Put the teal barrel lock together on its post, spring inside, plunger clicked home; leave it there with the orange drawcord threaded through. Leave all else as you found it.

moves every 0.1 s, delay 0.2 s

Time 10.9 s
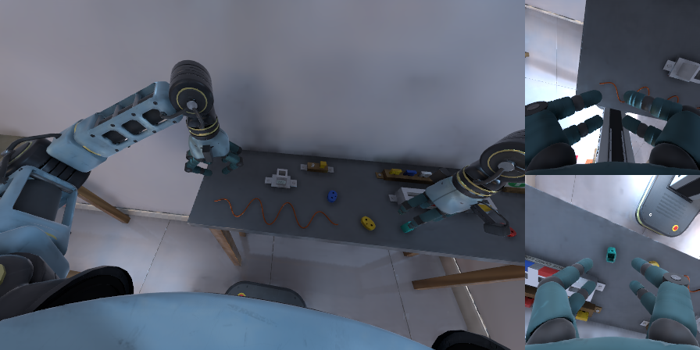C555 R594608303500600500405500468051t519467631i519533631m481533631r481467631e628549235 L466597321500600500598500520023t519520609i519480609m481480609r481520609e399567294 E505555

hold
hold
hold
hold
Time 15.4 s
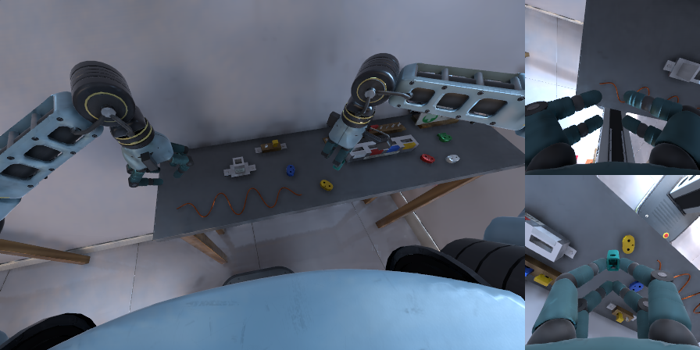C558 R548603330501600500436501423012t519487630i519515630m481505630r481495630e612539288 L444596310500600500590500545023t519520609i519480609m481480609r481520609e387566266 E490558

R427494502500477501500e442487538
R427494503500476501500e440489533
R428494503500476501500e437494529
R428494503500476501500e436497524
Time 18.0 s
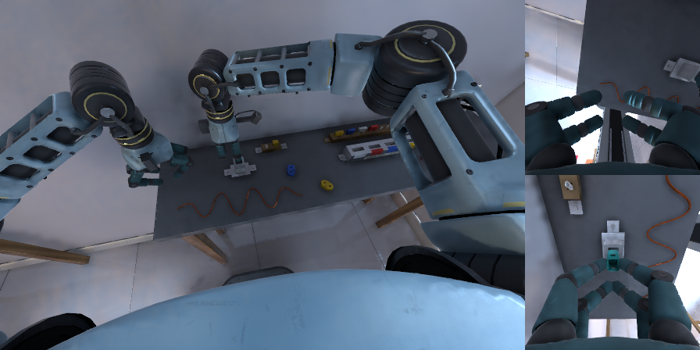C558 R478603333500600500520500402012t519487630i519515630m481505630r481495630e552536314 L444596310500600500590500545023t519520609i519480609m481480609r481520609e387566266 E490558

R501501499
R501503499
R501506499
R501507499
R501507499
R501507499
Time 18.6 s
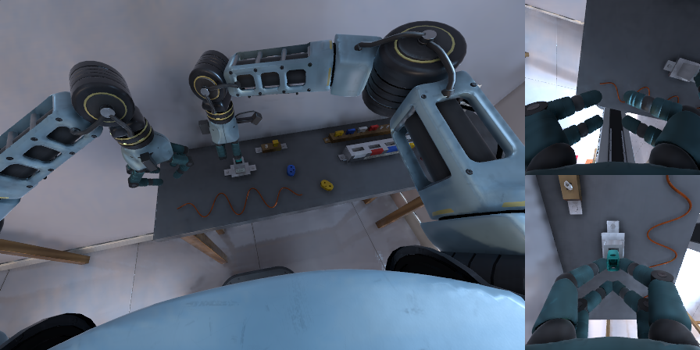C558 R478604333500600500520500402012t519487630i519515630m481505630r481495630e552537315 L444596310500600500590500545023t519520609i519480609m481480609r481520609e387566266 E490558

R501507499
R501507499
R501507499
R501507499
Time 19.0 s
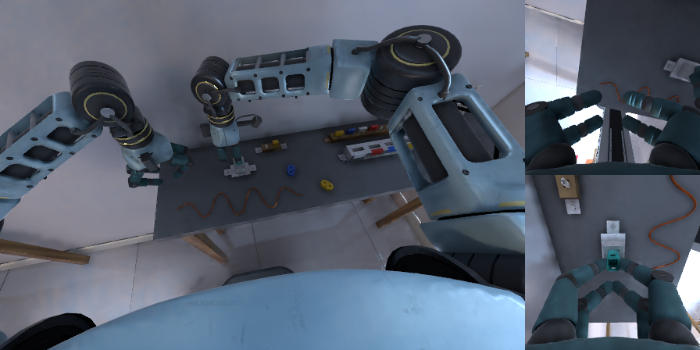C558 R478606333500600500520500402012t519487630i519515630m481505630r481495630e551538315 L444596310500600500590500545023t519520609i519480609m481480609r481520609e387566266 E490558

R501507499
R501506499
hold
hold
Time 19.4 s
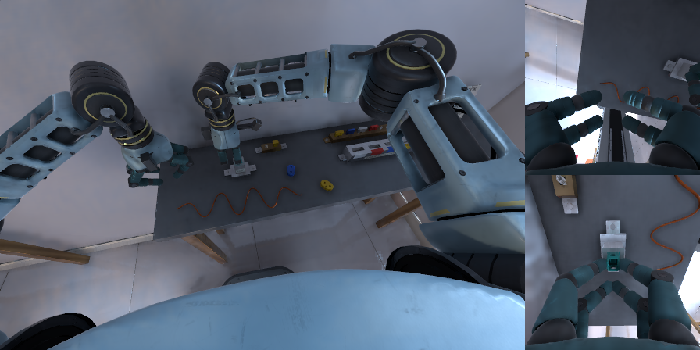C558 R478609333500600500520500402012t519487630i519515630m481505630r481495630e551539315 L444596310500600500590500545023t519520609i519480609m481480609r481520609e387566266 E490558

hold
Rt500510496m500484491r500516491
Rt500505498i500491496m500492496r500508496
Rt500499500i500501500m500501500r500499500
Rt500498500i500503500m500502500r500498500
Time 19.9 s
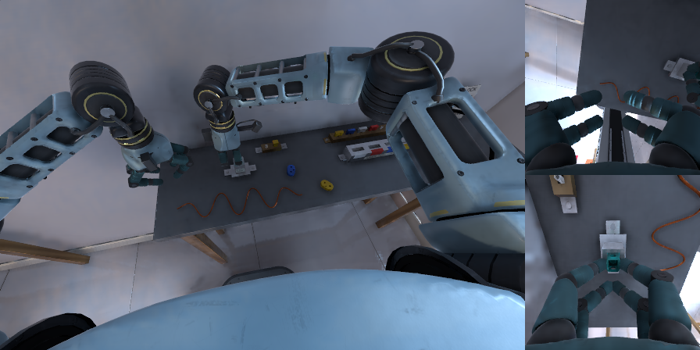C558 R478610333500600500520500402012t519487630i519515630m481505630r481495630e551540315 L444596310500600500590500545023t519520609i519480609m481480609r481520609e387566266 E490558

Rt500496500i500504500m500504500r500496500
Rt500492500i500508500m500512500r500487500
Rm500512500
Rt500497500i500502500m500510500
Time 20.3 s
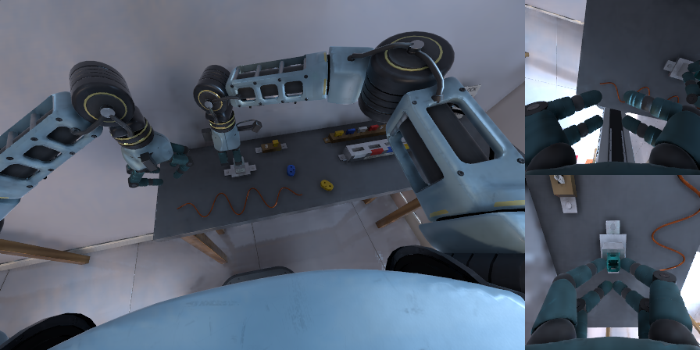C558 R478610333500600500520500402019t519484630i519518630m481509630r481491630e551540315 L444596310500600500590500545023t519520609i519480609m481480609r481520609e387566266 E490558

Rr500495500
R501493499500498500500
R502482499500495500500
R511477508500491500500
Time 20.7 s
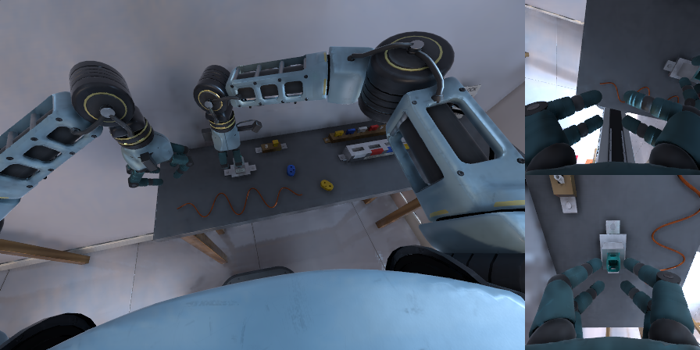C558 R478610333500600500520500402027t519479631i519522631m481520631r481480631e551540315 L444596310500600500590500545023t519520609i519480609m481480609r481520609e387566266 E490558

R526479522500487500500
R541486536500484501500m500501500
R550492545500482501500
R550505544500481500500
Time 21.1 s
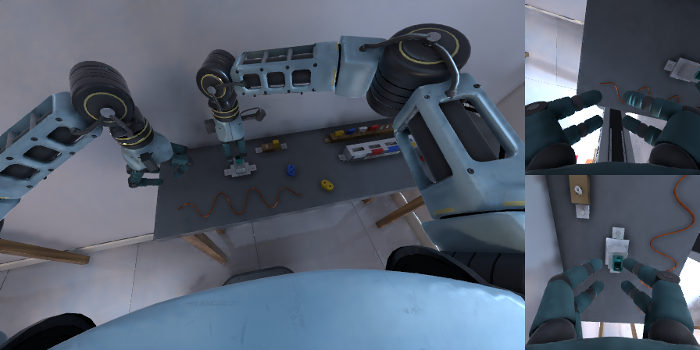C558 R482604337500600500530500404026t519479631i519522631m481520631r481479631e554537315 L444596310500600500590500545023t519520609i519480609m481480609r481520609e387566266 E490558

R545521539500479500500
R533532526500481500500
R519534514501484500500
R509527505501490500500
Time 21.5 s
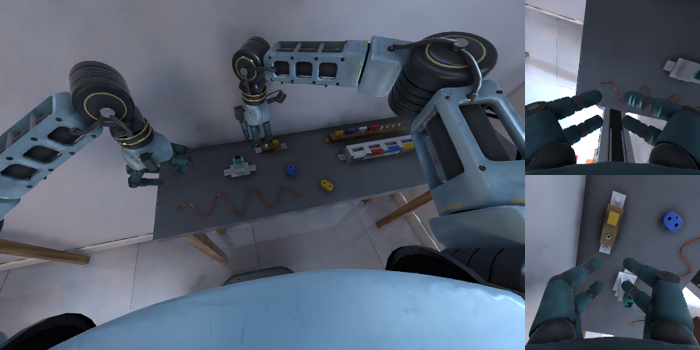C558 R497606351499600499550500413026t519479631i519522631m481521631r481479631e564539315 L444596310500600500590500545023t519520609i519480609m481480609r481520609e387566266 E490558

R503517500
hold
R500502499500499500500
hold
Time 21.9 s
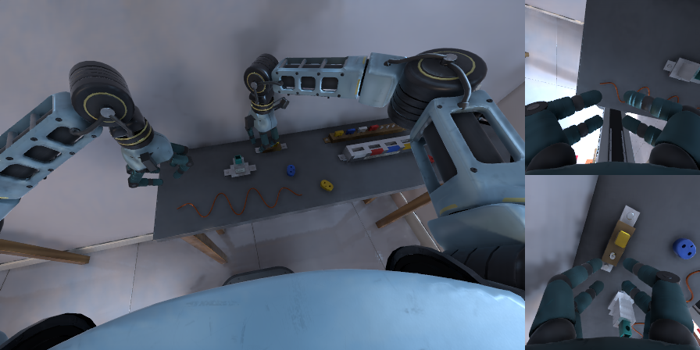C558 R501615353499600500559500419026t519479631i519522631m481521631r481479631e566544315 L444596310500600500590500545023t519520609i519480609m481480609r481520609e387566266 E490558

hold
hold
hold
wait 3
R500500498t500504500i500496500m500496500r500504500
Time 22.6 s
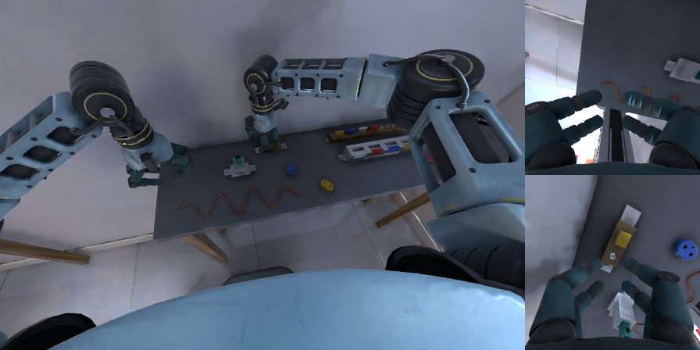C558 R501615353499600499560500420026t519479631i519522631m481521631r481479631e566545315 L444596310500600500590500545023t519520609i519480609m481480609r481520609e387566266 E490558

R500502498
R501505498501500499500r500504500
R501506498t500503500i500496500m500496500r500503500
R501507499t500501500i500499500m500499500
R501507499t500505499i500493498m500492498r500508498
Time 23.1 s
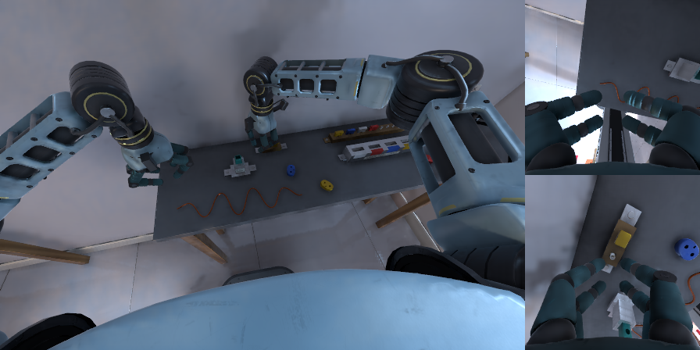C558 R501616353500600500560500420019t519483631i519518630m481518631r481483631e566545315 L444596310500600500590500545023t519520609i519480609m481480609r481520609e387566266 E490558

R501507499t500501500i500498500m500498500r500502500
R501507499t500500501i500499501m500500501r500500501
R501507499t500502499i500497499m500497499r500504499
R501507499t500499501i500501501m500502501r500498501
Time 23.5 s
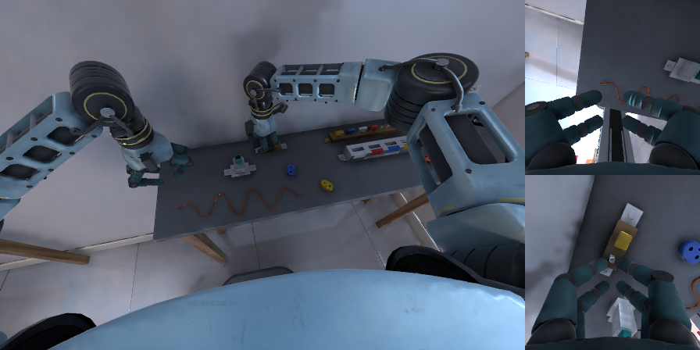C558 R501618353500600500560500420012t519486630i519514630m481513630r481488630e565546315 L444596310500600500590500545023t519520609i519480609m481480609r481520609e387566266 E490558

R501505499
Rm500502501
R501500499
hold
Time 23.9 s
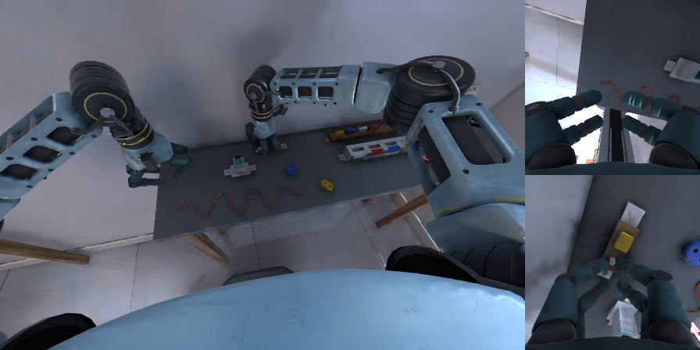C558 R501620353500600501560500420011t519487630i519514630m481514631r481486631e565547316 L444596310500600500590500545023t519520609i519480609m481480609r481520609e387566266 E490558

Rt500497501i500502501
hold
Ri500502501
Rt500497501
Rt500504500i500496500m500495500r500505500
Ri500495500
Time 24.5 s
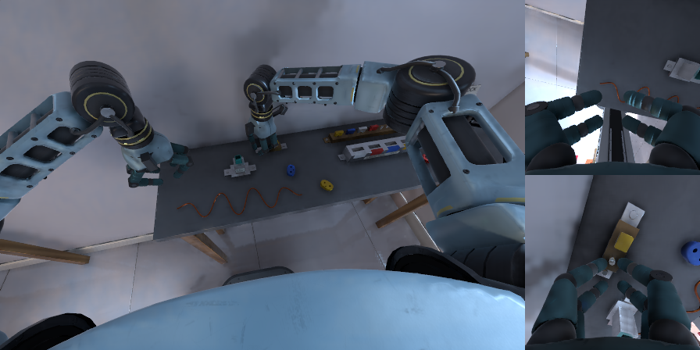C558 R501620353500600500560500420013t519485631i519515631m481515631r481485631e565547316 L444596310500600500590500545023t519520609i519480609m481480609r481520609e387566266 E490558

R501502499t500505500m500495500r500506500
Rt500505500i500499500m500495500r500506500
Rt500505500m500495500r500506500
Rt500500499m500495500
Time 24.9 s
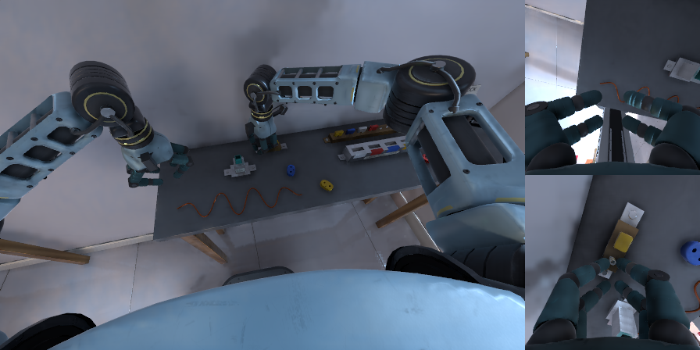C558 R501620353501600500560500420007t519490631i519512631m481510631r481490631e565547316 L444596310500600500590500545023t519520609i519480609m481480609r481520609e387566266 E490558

R501503499t500502499i500495498m500497499r500503498
Rt500505498i500490496m500493496r500508496
hold
Rt500506498i500491497m500493496r500508496
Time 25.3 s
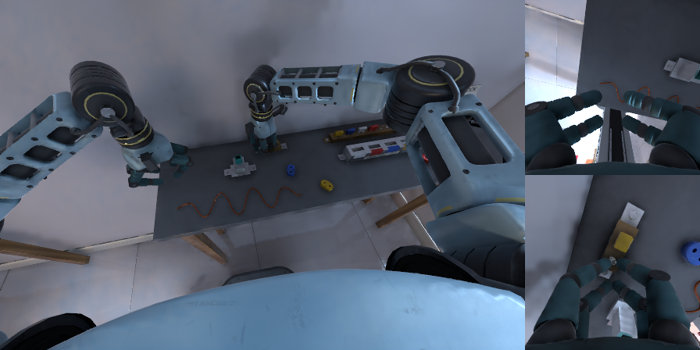C558 R501620353501600500560500420006t519491631i519513631m481507631r481494631e565547316 L444596310500600500590500545023t519520609i519480609m481480609r481520609e387566266 E490558

Ri500490497m500492496r500509496
hold
hold
R500498499
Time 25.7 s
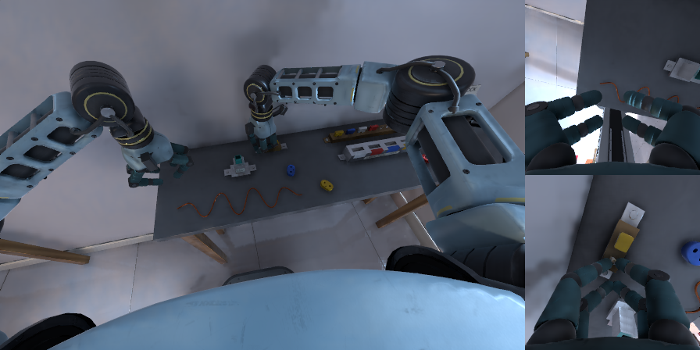C558 R501620353501600501560500420003t519492631i519511631m481507630r481495631e565547316 L444596310500600500590500545023t519520609i519480609m481480609r481520609e387566266 E490558

R500493499500501500500
R500486499500502501500
R499478498500505501500t500504498i500493497m500495497r500505497
R493467493500510500500t500503499i500496498m500497499r500503498
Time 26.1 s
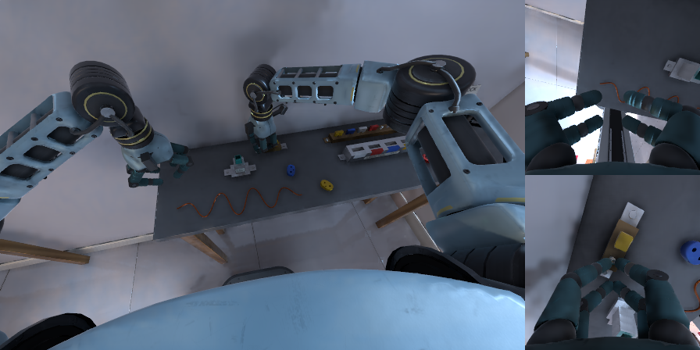C558 R501619353501600500559500420003t519492631i519511631m481507630r481495631e565547315 L444596310500600500590500545023t519520609i519480609m481480609r481520609e387566266 E490558

R484460485500516500500
R471463473500519500500i500495498
R460470462500520500500
R454478455499519500500i500494498m500495498r500505498
